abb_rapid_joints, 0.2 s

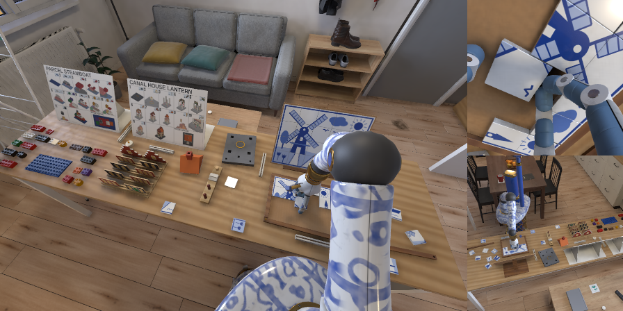R joints -44 47 -16 106 22 30 -16, 445 239 26, 1 0 -100, 86 50 0, 41, tips 0 -71 147, 6 3 146, -6 2 146. Torso joints 533. Base. Head 45 54. Camera -8 203 789, 42 42 -81, 71 -71 0
MoveAbsJ [-44.3,46.6,-15.6,106.0,22.1,30.1,-16.2], vmax, fine, tool0;
g_MoveTo 40.6;
Set_thumb [0.0,-71.5,146.6];
Set_index [6.3,2.6,145.9];
Set_middle [-6.3,2.2,145.9];
Set_torso [533.3];
Set_base [0.0,0.0,0.0];
Set_head [45.0,53.6];

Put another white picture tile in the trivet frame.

MoveAbsJ [-43.8,45.2,-14.9,108.3,22.7,26.9,-17.2], vmax, fine, tool0;
g_MoveTo 25.2;
Set_thumb [0.0,-71.7,146.6];
Set_index [2.3,1.5,144.0];
Set_middle [-1.6,1.2,144.0];
Set_base [-0.1,-0.1,0.0];
